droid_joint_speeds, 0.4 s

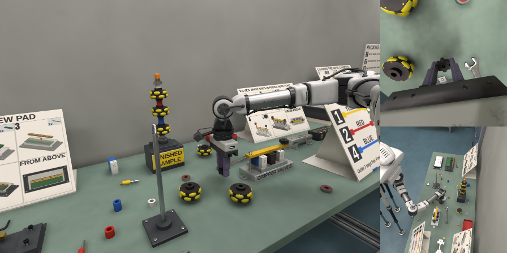R joints 43 92 -97 114 -92 83 -26, 682 101 889, 1 0 -100, 99 11 1, 30. Torso joints 675. Base. Camera 82 354 1238, 93 -22 -28, -25 -97 -5

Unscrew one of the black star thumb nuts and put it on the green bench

[-0.01, -0.06, -0.09, -0.02, -0.08, -0.06, 0.01, 0.62, 0.000, 0.000, 0.000, 0.000]
